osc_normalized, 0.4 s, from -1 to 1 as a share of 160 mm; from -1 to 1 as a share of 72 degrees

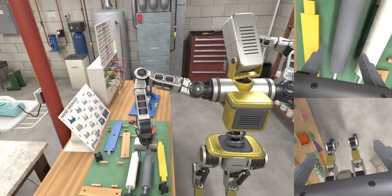R 395 -80 361, 0 0 -100, 0 -100 0, 110. L -181 471 96, 0 -1 -100, -1 100 -1, 62. Base. Camera -823 382 833, 86 10 -50, 10 -99 -4

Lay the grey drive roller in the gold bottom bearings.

[0.000, 0.000, 0.000, 0.000, 0.000, 0.000, -1.00, -0.077, -0.006, -0.049, 0.000, 0.000, 0.000, -0.12, 0.000, 0.000, 0.000]
